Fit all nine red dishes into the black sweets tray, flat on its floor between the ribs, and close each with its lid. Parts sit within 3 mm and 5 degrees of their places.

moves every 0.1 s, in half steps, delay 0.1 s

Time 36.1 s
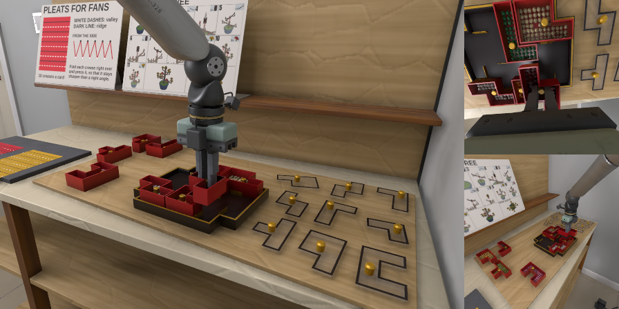C519 R488564391500600500587500451012e429449352

hold
R500514500
R501530502
R501536502
R500534500
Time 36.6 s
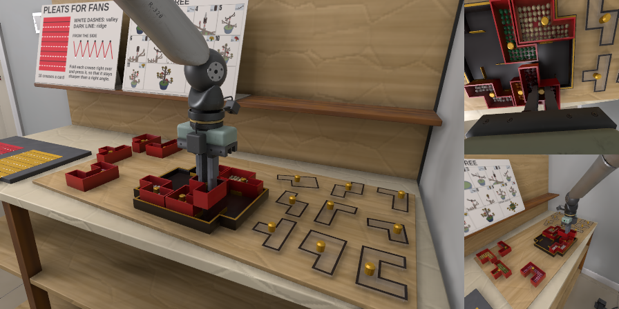C519 R488567391500600500587500451012e430450353

R500528500
R500522500
R500514500
R499508498
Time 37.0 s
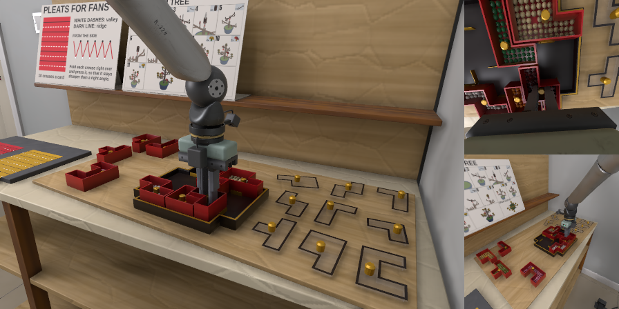C519 R488574392500600500587500451012e433453355

R500504500
R500502500
hold
hold
R500502500500500500515
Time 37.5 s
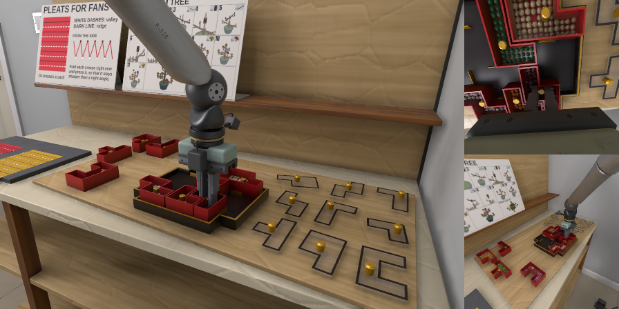C519 R488575391500600500587500451012e433454355

R500502500500500500512
hold
hold
R500492500
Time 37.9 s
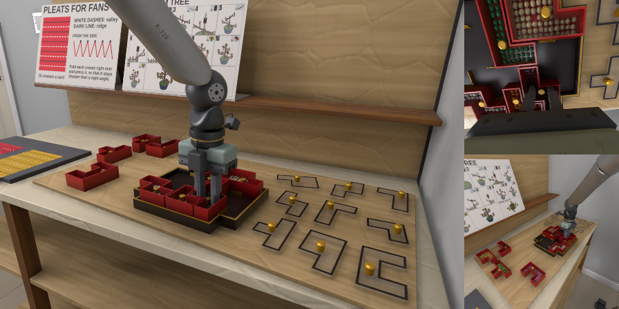C519 R488575391500600500587500451024e434454355

R500480500
R495466504
R486452514
R469454531
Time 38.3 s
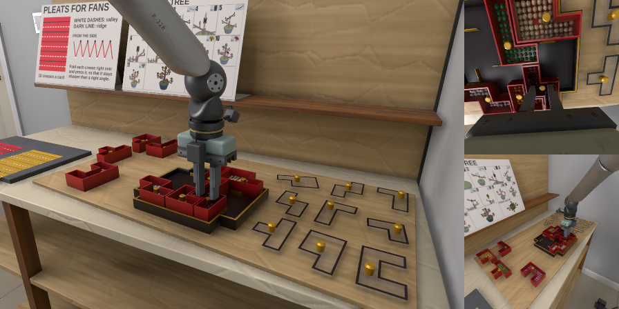C519 R487569392500600500587500451024e432452354

R449472552
R431488570
R418496580500498500500
R414500584
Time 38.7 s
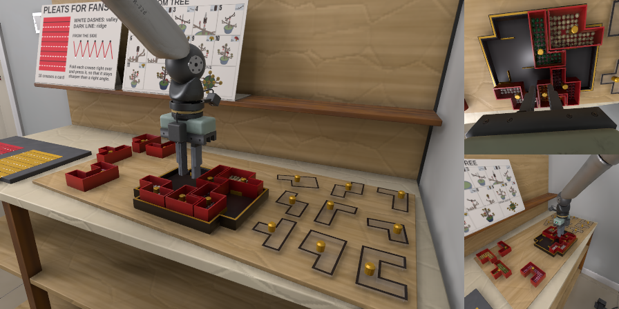C519 R475564405500600500587500451024e424448357

R413500587
R413500587
R415500585
R415502585
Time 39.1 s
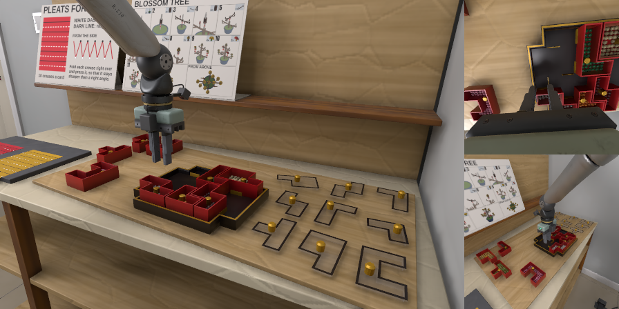C519 R456564423500600500587500451024e415448365

R413502587
R412504585
R414506584
R415508585
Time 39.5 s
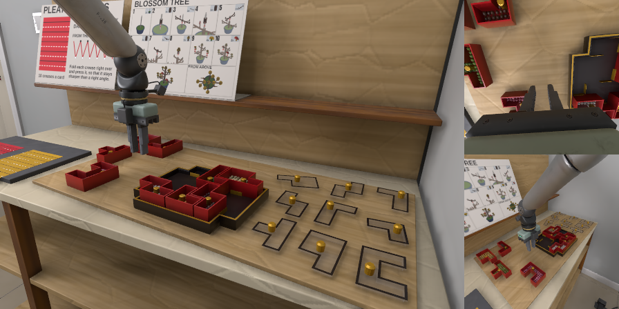C519 R437564442500600500587500451024e407452375

R415510585
R415514585501498502500
R417514581
R426512574
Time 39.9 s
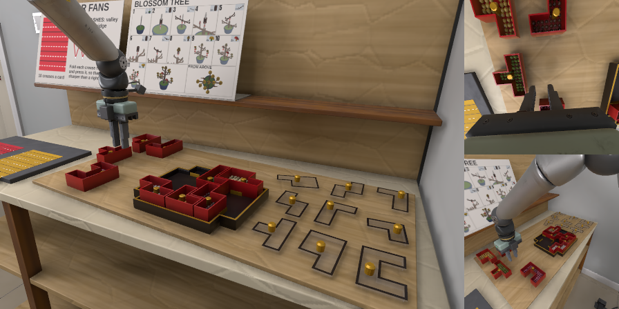C519 R418567461500600500588500452024e399459385

R440510560
R461508540
R480504519
hold
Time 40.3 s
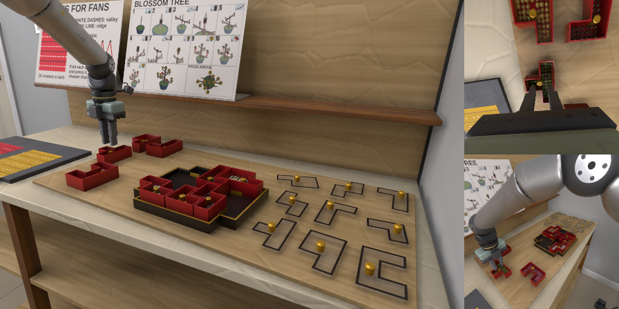C519 R407569472500600500588500452024e393467393

hold
R500500500
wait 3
R500514500
R501526502
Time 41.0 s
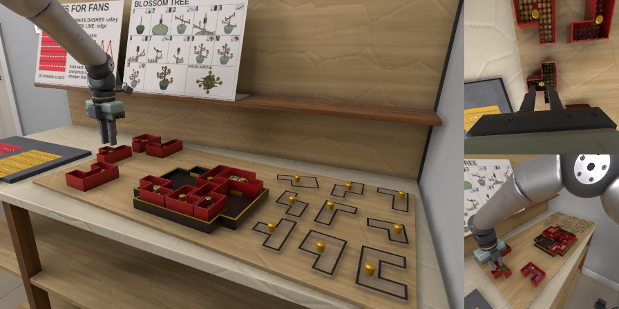C519 R406569473500600500588500452024e393468394

R501532502
R501530502
R500526500
R500518500
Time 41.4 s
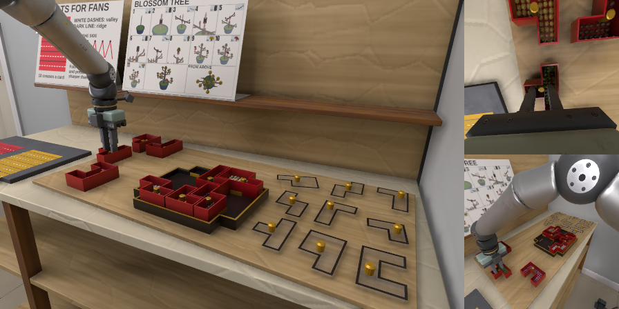C519 R406576473500600500588500452024e393471396

R500508500
R500504500499500498476
hold
hold
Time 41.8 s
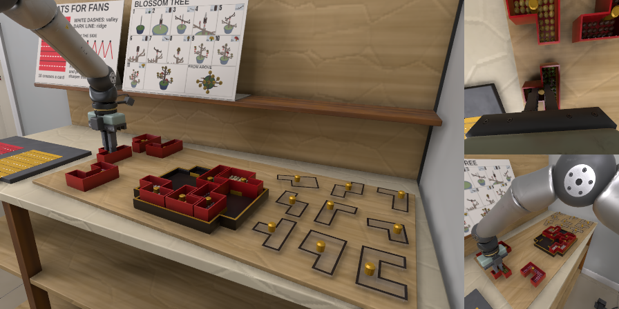C519 R406578473500600500588500452012e393472397

hold
R502498499500498500500
R510488490500492500500
R521470478500482500500
R544446456500466500500
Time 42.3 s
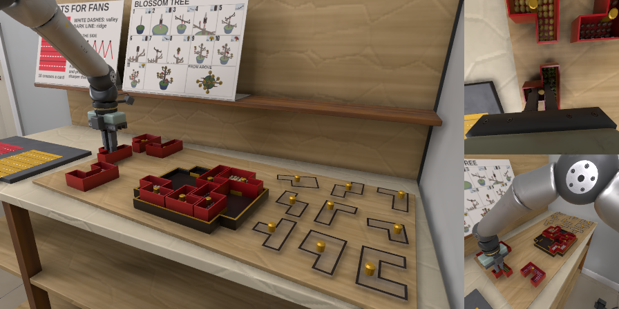C519 R408576471500600500590500456012e394471396

R563428435500452500500
R579428420500446500500
R585442412500444500500
R588468409498442501500
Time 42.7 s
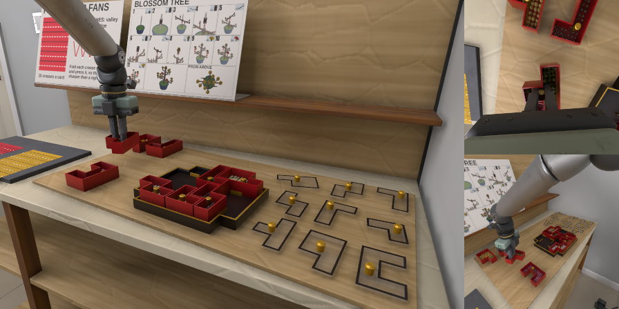C519 R422562456500600501600500491012e402458383

R587486408498442501500
R588498409499442498500
R588500409499444498500
R588504409498444501500
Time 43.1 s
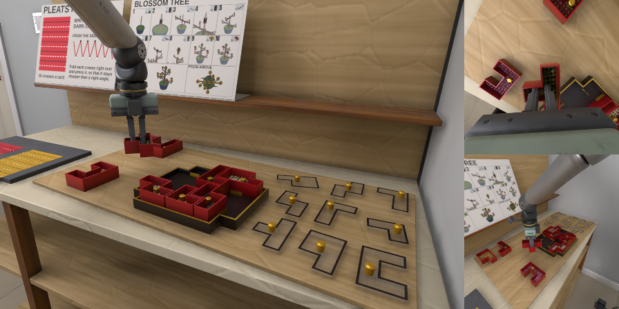C519 R442559436500600500594499535012e412449369

R588508409500442500500
R587512410500442500500
R582516414499444498500
R568516429499450498500
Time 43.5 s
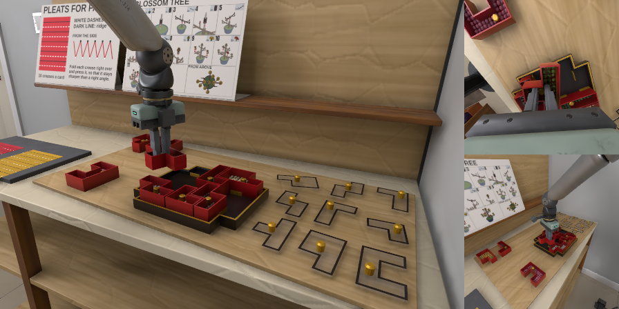C519 R461561416500600500570500571012e423447356

R551514448500458500500
R531510469500474500500
R513506487500488500500
hold
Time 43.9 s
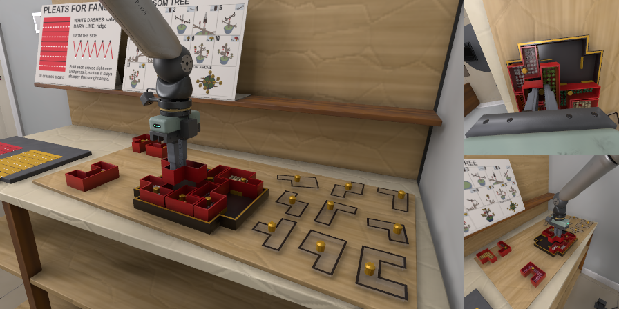C519 R471564406500600500550500587012e430448349

hold
hold
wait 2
R500514500
R500530500
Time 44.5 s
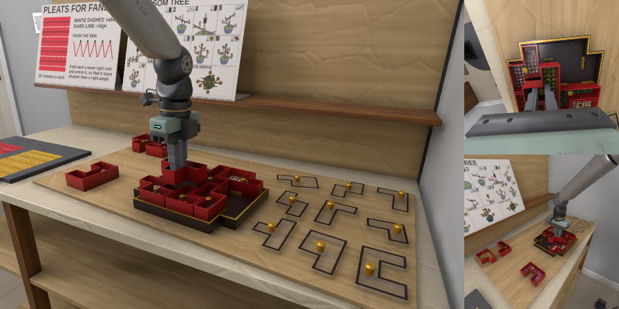C519 R471564406500600500549500587012e430448349

R500536500
R500532500
R500526500
R500522500
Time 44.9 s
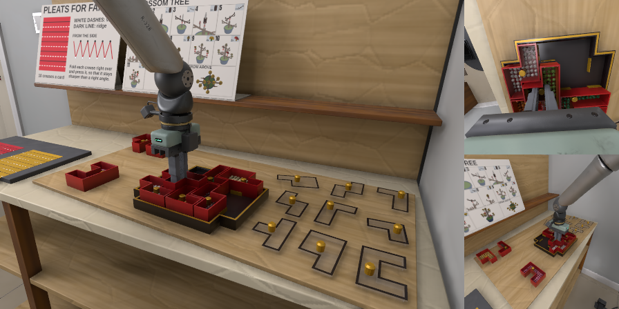C519 R471572406500600500549500587012e433451351

R500516500
R500510500
hold
hold
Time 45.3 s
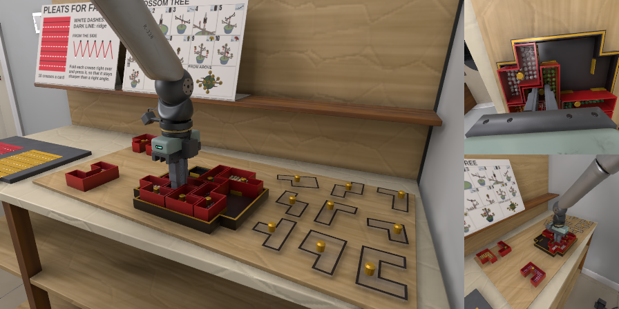C519 R471575406500600500549500587012e434453353

R500502500500500500514
R500502500500500500512
hold
hold
R500498500
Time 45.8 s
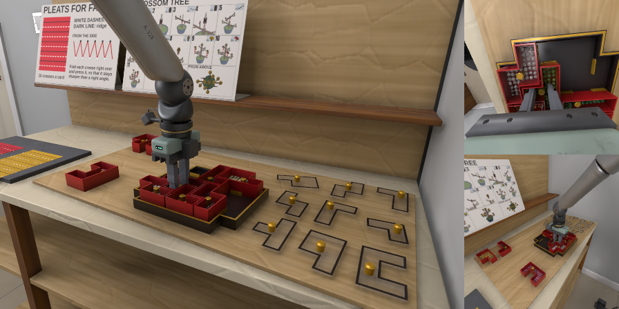C519 R471575406500600500549500587024e434453353

R500486500
R500474500
R497462500
R491458505
